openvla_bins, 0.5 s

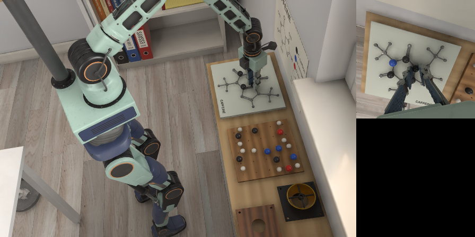R 300 -145 1529, 18 54 82, 57 62 -54, 21. Base. Camera 1260, -16 -56 -81

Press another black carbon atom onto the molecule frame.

129 122 120 128 128 128 0 128 128 128
